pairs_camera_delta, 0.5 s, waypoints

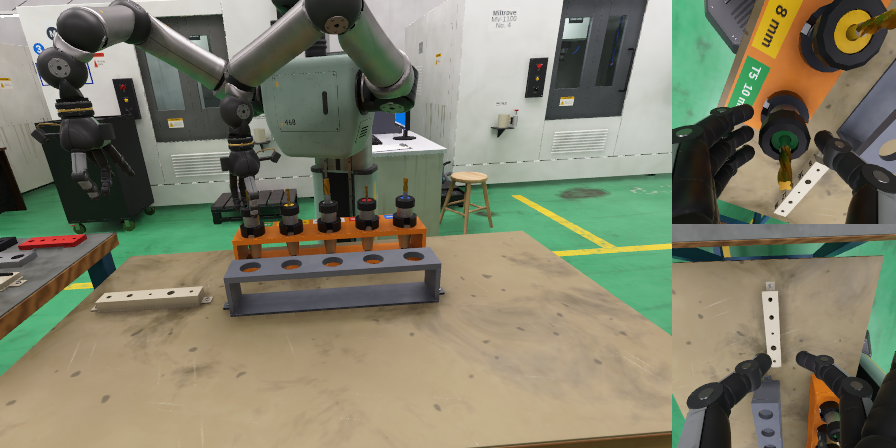R -498 -72 755, 6 93 36, -10 -35 93, 23, tips 0 -21 145, 23 103 129, 0 20 147, -23 103 129. L -220 -44 915, 4 93 37, 45 32 -83, 60, tips 0 40 145, 23 -37 147, 0 -38 147, -23 -37 146. Base. Camera 450, -5 -93 -36

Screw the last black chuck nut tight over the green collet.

R: position x=+0 y=+0 z=+0 rotation rx=+0.0 ry=+0.0 rz=+0.1 thumb thumb_x=+0 thumb_y=+0 thumb_z=+0 index index_x=+0 index_y=+0 index_z=+0 middle middle_x=+0 middle_y=+0 middle_z=+0 ring ring_x=+0 ring_y=+0 ring_z=+0 | L: position x=+1 y=+0 z=-1 rotation rx=-3.0 ry=-59.5 rz=-24.0 grip=-1 thumb thumb_x=+0 thumb_y=+0 thumb_z=+0 index index_x=+0 index_y=+0 index_z=+0 middle middle_x=+0 middle_y=+0 middle_z=+0 ring ring_x=+0 ring_y=-1 ring_z=+0 | base forward=+0 left=+0 turn_left=+0.0
